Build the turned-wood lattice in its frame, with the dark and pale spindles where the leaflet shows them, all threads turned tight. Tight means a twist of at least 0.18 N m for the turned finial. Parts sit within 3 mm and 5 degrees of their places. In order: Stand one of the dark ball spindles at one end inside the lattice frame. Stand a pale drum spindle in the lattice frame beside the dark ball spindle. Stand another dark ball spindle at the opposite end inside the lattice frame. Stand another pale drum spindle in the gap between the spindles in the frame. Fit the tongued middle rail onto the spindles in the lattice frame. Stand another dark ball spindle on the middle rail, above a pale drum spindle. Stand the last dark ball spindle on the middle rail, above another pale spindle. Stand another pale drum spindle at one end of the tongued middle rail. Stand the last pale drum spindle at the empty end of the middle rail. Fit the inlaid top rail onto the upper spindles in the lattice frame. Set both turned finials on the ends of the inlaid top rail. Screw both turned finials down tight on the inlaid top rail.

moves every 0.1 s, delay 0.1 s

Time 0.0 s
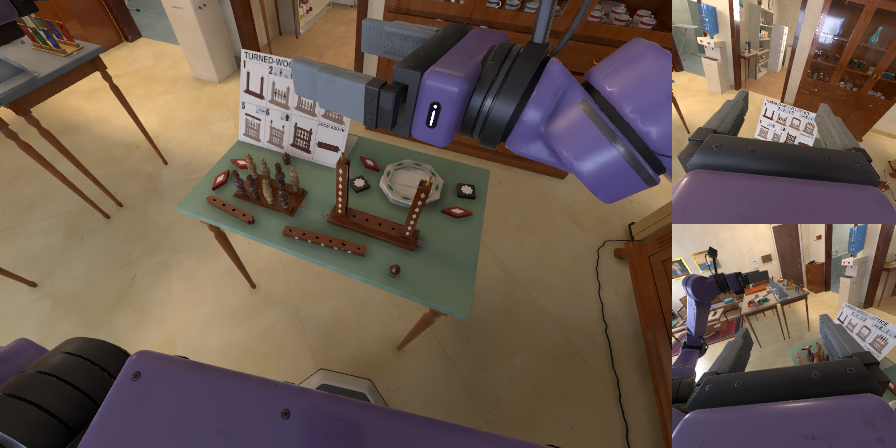C556 R497528318420507559559503580094e615528245 L415520358517507598599498483094e367577261

hold
B505500499
B516500498
B527500497
B529500497
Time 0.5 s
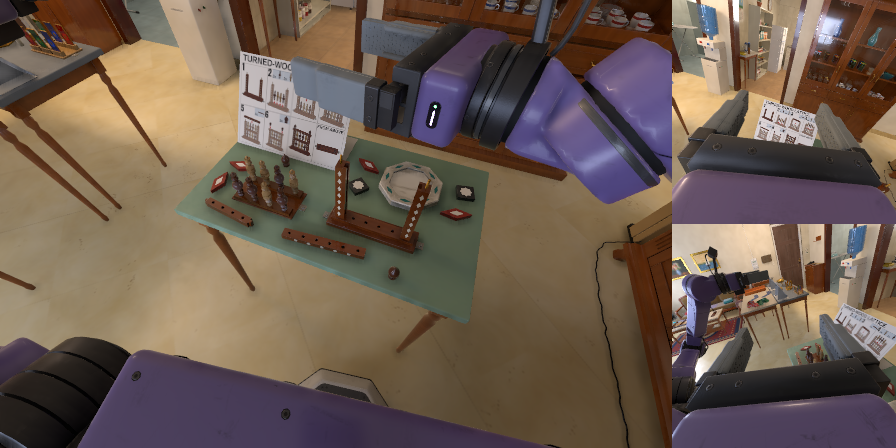C555 R498527318420507559559502580094e615529246 L415520358517506598599498483094e367577261

B519500497
hold
hold
hold
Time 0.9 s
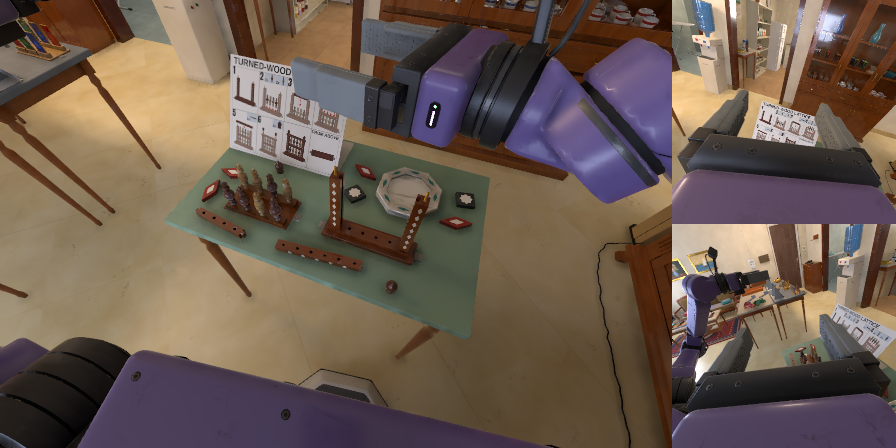C556 R497528318420507559559503580094e615528244 L415521358517508598599498483094e367577259

hold
hold
hold
hold
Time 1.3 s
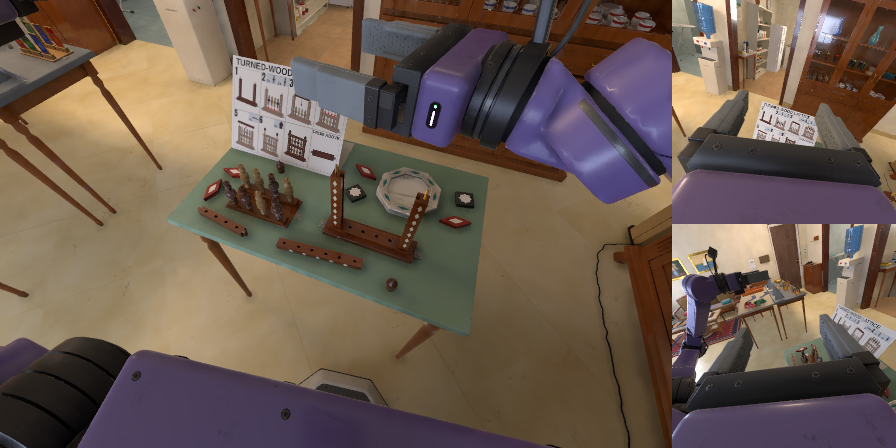C556 R498528318420507559559503580094e615528245 L415520358517507598599498483094e367577260

hold
hold
hold
hold
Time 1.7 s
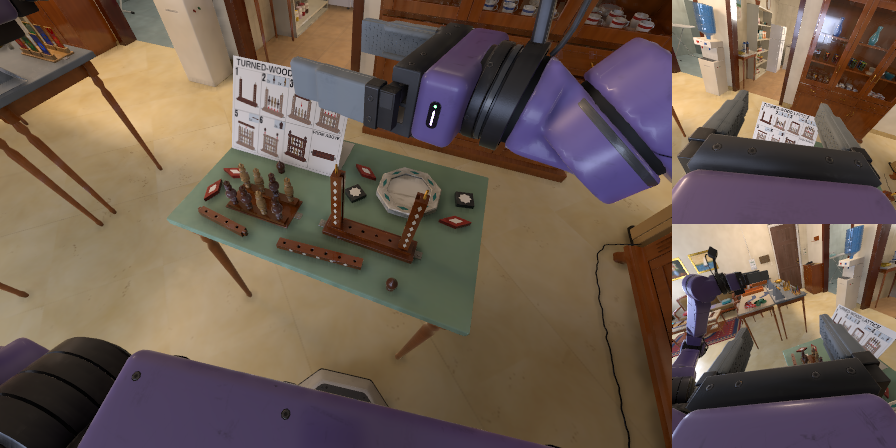C555 R497527318420507559559503580094e615528246 L415520358517507598599498483094e367577261

R509504501499500499500 L503509502498500500500
R516506499498501498500 L505516500495500501460
R524508499498501497500 L508524500493500501460
R528508500498502497500e509502474 L510527501492500502460
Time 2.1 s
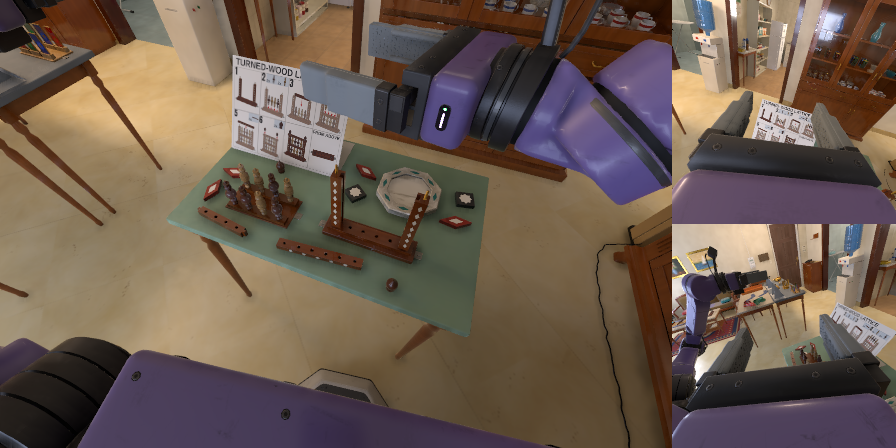C556 R500529318420509559560503580094e616528243 L416523358517509598599498483067e367577260

R530508502498502498500e517520487 L510529502492500502482
R531509502497502497500 L510530503491500501500
R539514502496502496500 L513539504488500502500
R551519501494502494500 L517551504485500502500
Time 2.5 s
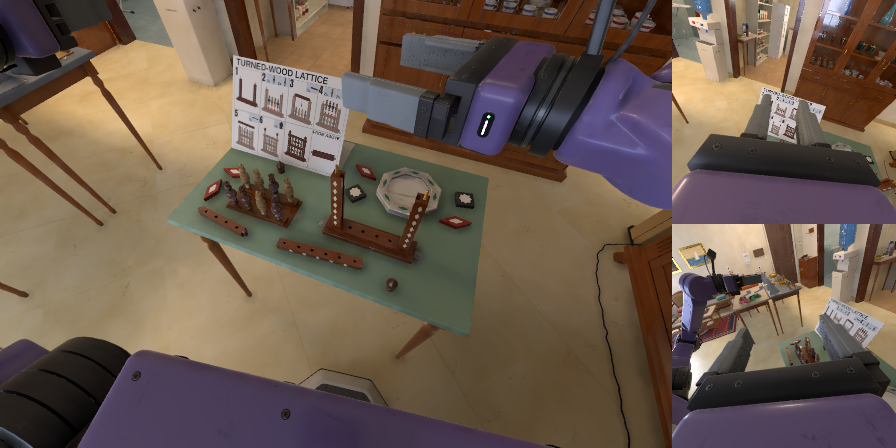C556 R509531319422512561562503579094e620531237 L419532359517518597599499483036e367578260

R562524500493503493500 L521563503482500503500
R569528500493503492500 L524570502480499503500
R571531500493503491500 L525573503478499504500
R571534501493503491500 L525575503478499504500
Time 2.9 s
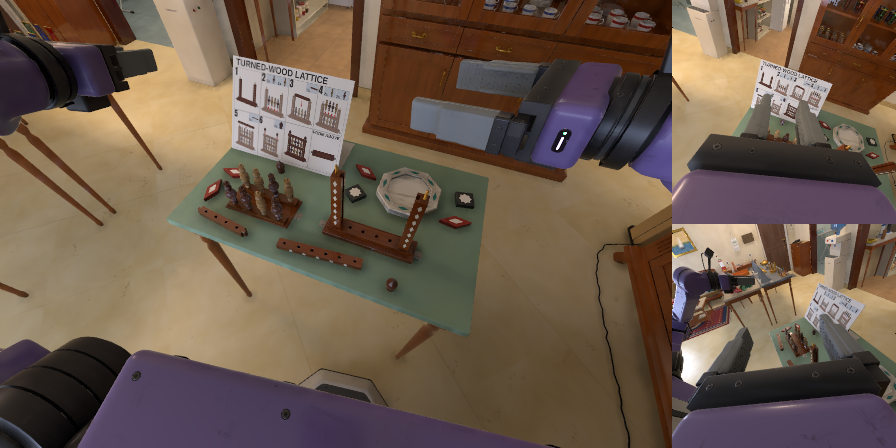C556 R528538319425521562565504576094e628547231 L425551360516536592599498484036e367577260

R570536501493503491500 L524575503478500504500
R569539501492503492500 L523575502478500504500
R568541501492503491500 L524574502481500503500
R567543501492504491500 L524572503485500502500
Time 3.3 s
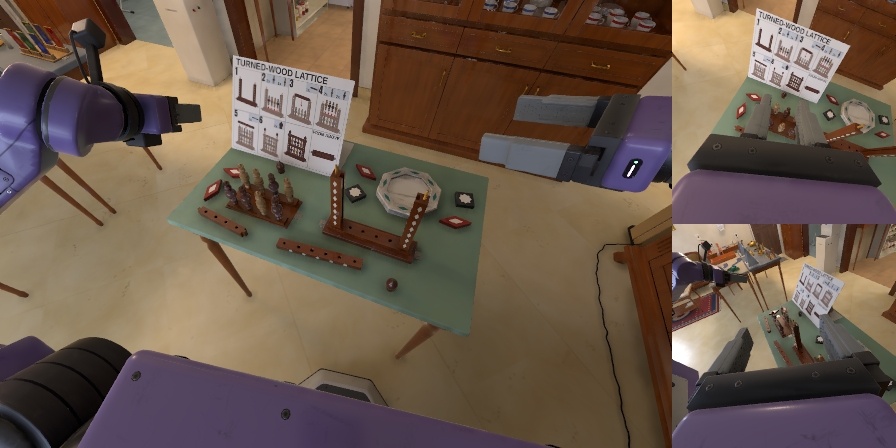C556 R549549319429532563567504574094e631560220 L432574361513557581599499484036e367574263

R567544501492504491500 L524571504490500502500
R567544501492504491500 L524571504493500501500
R567545501492504491500 L524570504495500501500
R568544501492504491500 L525570504495500501500
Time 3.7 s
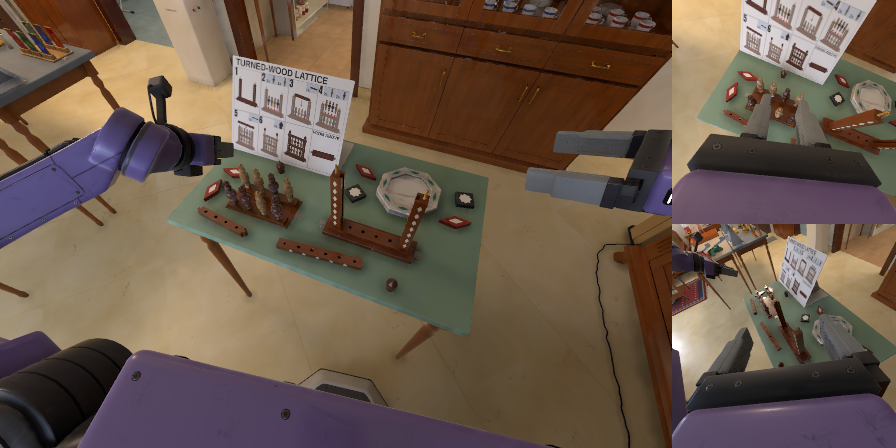C556 R569562319434543562570504571094e631570212 L440595362512566574599499485036e368570269

R568545502492504491500 L525570504495499501500
R568545502492505491500 L525571504495499501500
R568545502492505491500 L525570504496500501500e519492541
R568544501492505491500 L524570505496500501500
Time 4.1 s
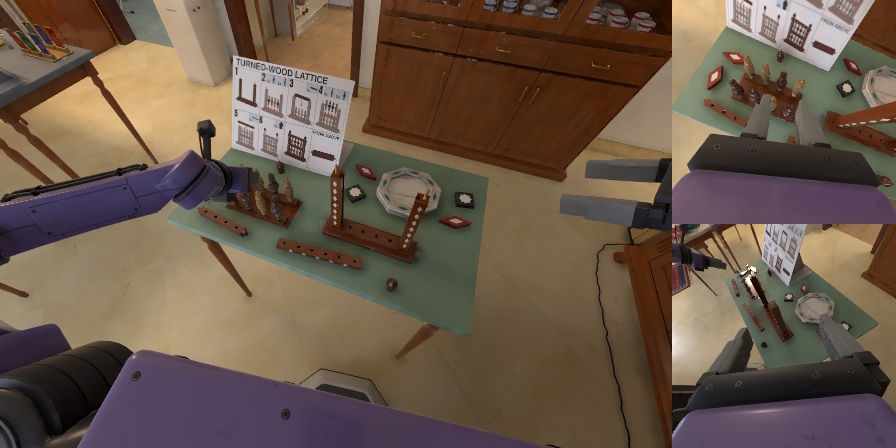C556 R590576319441553561573503568094e629575207 L447617364510570571599500486036e372566278

R568544500492504491500 L522564506496500500500
R567543500493504491500 L518556508497500500500
R566543500493504492500 L513547512498500500500
R564541500493504492500 L509540515
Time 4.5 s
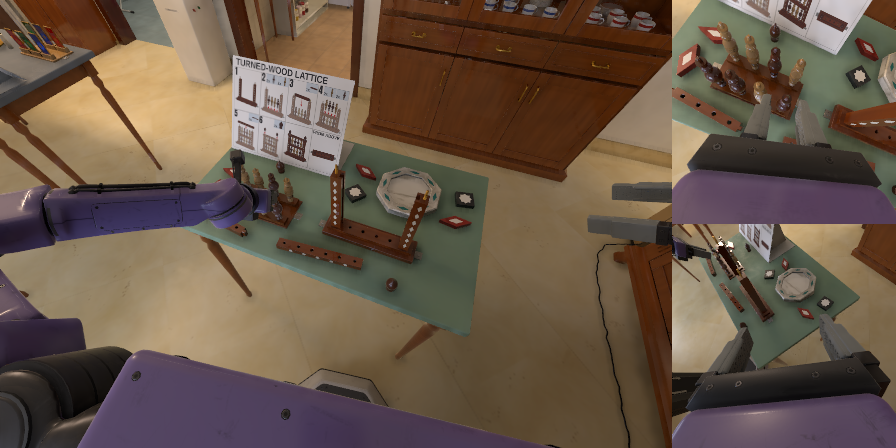C556 R610589319449562559576502565094e629576206 L454637366509573568599500486036e379565291

R555536500493504493500 L506534517
R544529500495503494500 L504528517
R530519500496502495500 L502520513
L501512508
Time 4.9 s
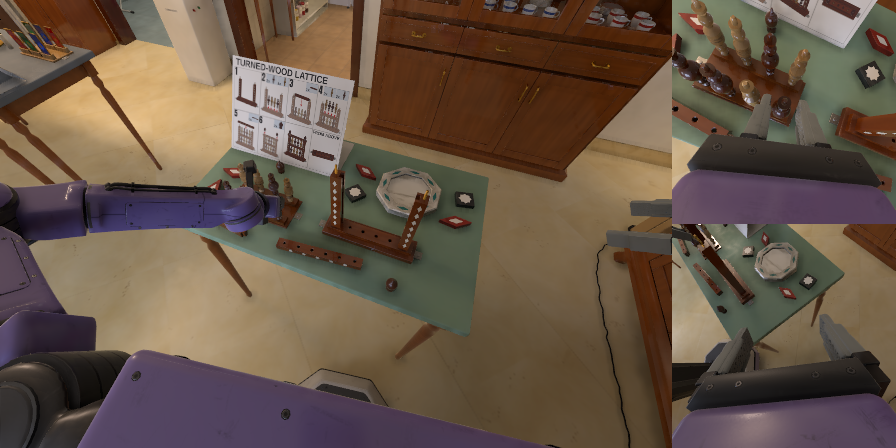C556 R627600319455569556579501562094e629574208 L456647371509573567599500486036e385567299

hold
hold
L499500500
hold
hold
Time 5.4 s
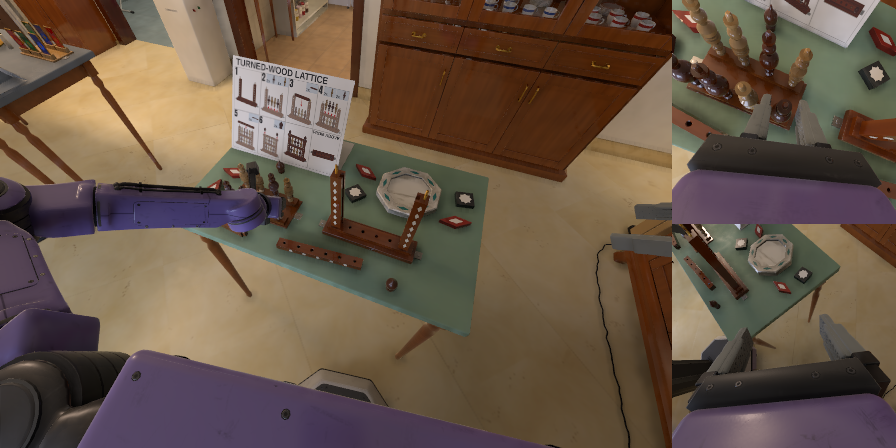C556 R630601319457571556579500561094e630574209 L456649372509573567599500486036e387568301

hold
R500500500 L499499500
L499498500500500500464
hold
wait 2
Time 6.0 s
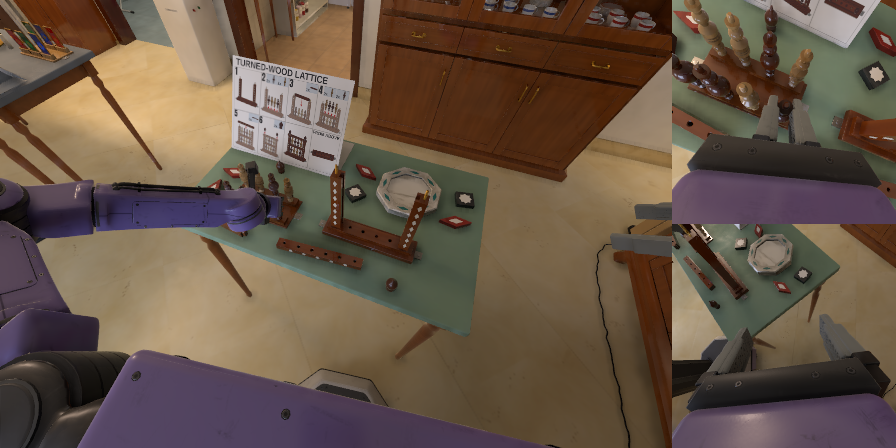C556 R630602319457571556579500561094e630574209 L456649372509573567599500486019e386567300

L500498500
L500490500
L502482499
L513478494500503500500
L528479488500505500500
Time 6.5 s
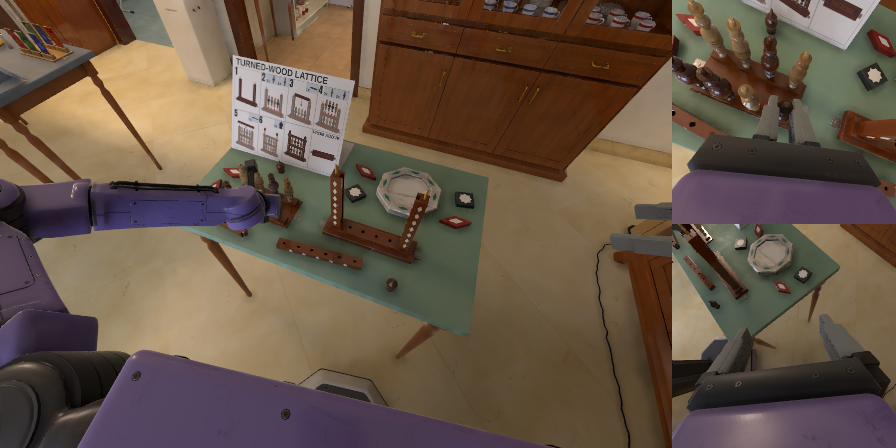C556 R630602319457571555579500561094e630574209 L456647372509573567599500486019e386567300

L546485480500509500500
L560491475500511500500
L569496471500513500500
L573498468500514500500
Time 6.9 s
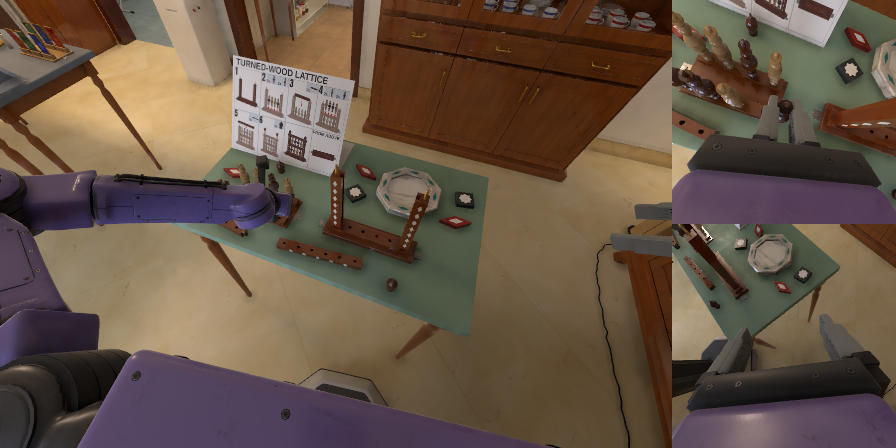C556 R630601319457571556579500561094e630574209 L464642369513573567598500480019e389564303

L574499467500514500500
L574499467500514500500
L574499467499514499500
L574499467499514499500
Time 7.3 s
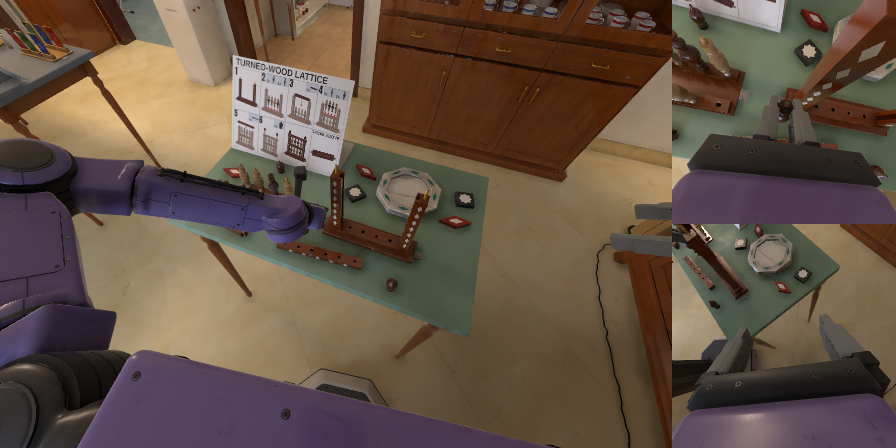C556 R630602319457571556579500561094e630574209 L489641358523573564594501465019e402563312

L573499467499514499500e552504521
Re500500500 L573499468500514500500e554506518
L570499472500514500500
L565500480500512500500
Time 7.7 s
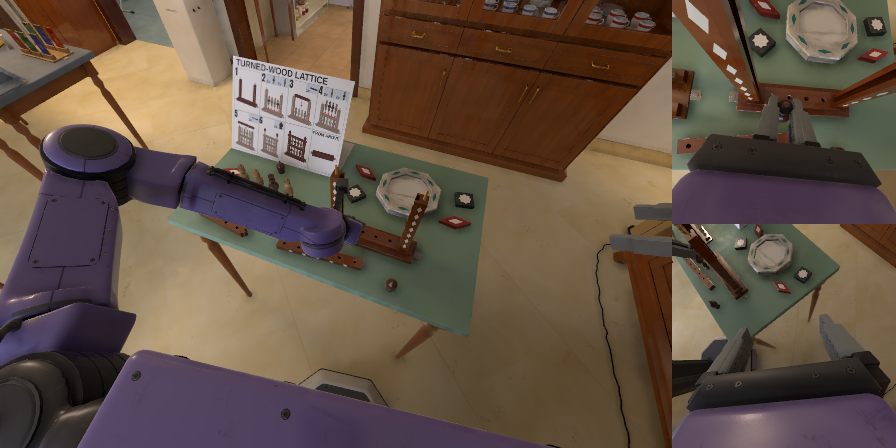C556 R630602319457571555579500561094e630574209 L512641348532574559588500452019e418564319

L555502495500509499500
L545503509
L534504519
L525503521
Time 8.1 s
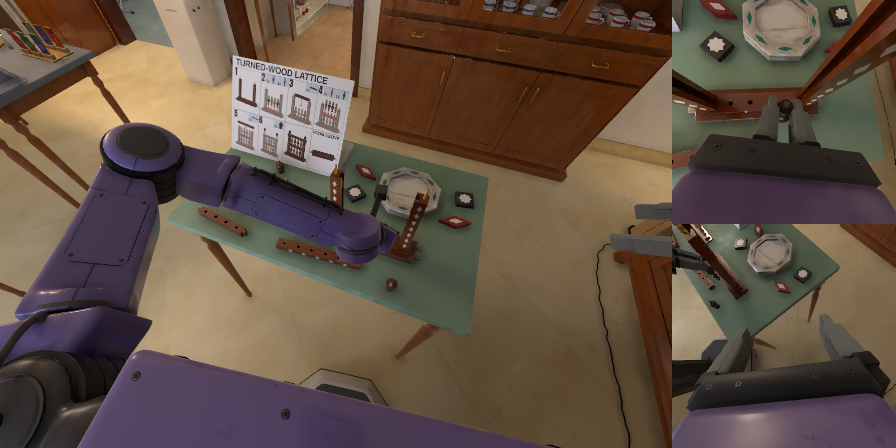C556 R630602319457571556579500561094e630574209 L530641344539574556582500443019e433566322

L515502516
L507501510
L503500504
hold
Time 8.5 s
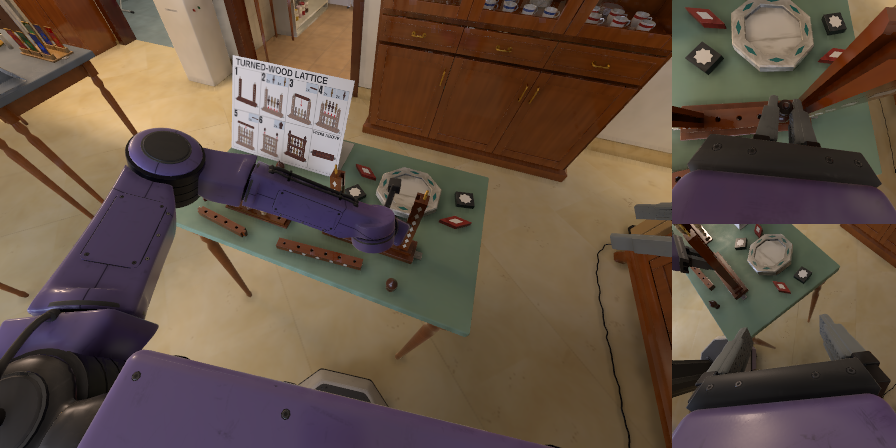C556 R630602319457571556579500561094e630574209 L537642349539574555582500442019e438568322

hold
hold
L500502500
L500505500
L500509500
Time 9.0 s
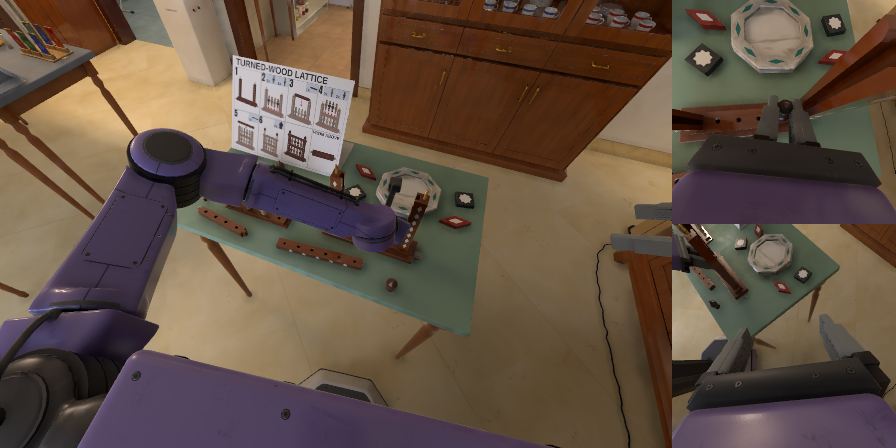C556 R630602319457571556579500561094e630574209 L537642350540573555582500442019e438568322

L500511500
L500509500
hold
hold
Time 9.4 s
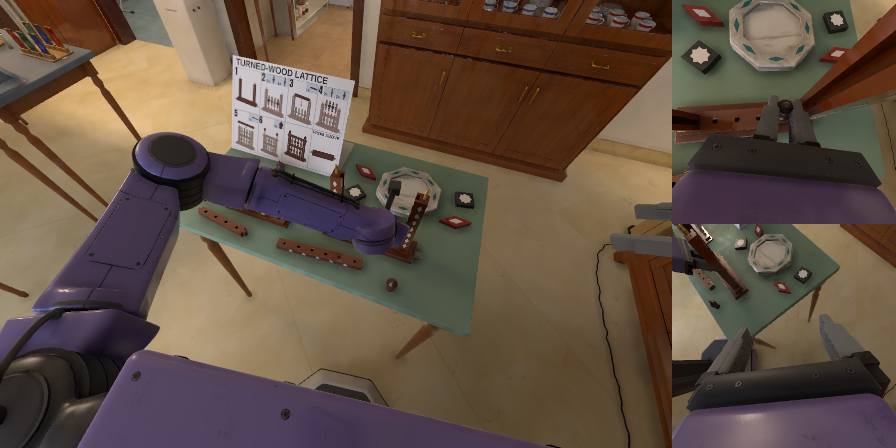C556 R630602319457571556579500561094e630574209 L537645350540573555582500442019e439570322

L499501500
hold
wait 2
L500500500500500500510
L500500500500500500505
